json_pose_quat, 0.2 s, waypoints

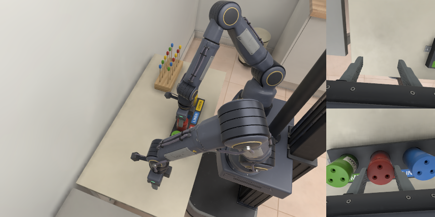R 361 18 99, 0 0 -100, -1 -100 0, 52. L 360 344 147, 0 0 -100, 0 -100 0, 70. Base. Camera 252 635 1023, 19 -56 -80, -94 -35 2
{"right": {"position": [0.361, 0.018, 0.099], "rotation": [0.000, 1.000, -0.006, -0.001], "gripper": 0.052}, "left": {"position": [0.360, 0.344, 0.147], "rotation": [0.000, 1.000, 0.001, 0.000], "gripper": 0.070}, "base": [0.000, 0.000, 0.000]}

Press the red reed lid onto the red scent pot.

{"right": {"position": [0.361, 0.018, 0.081], "rotation": [0.001, 1.000, -0.004, 0.000], "gripper": 0.043}, "left": {"rotation": [0.003, 1.000, 0.004, 0.000]}, "base": [-0.001, 0.000, -0.001]}
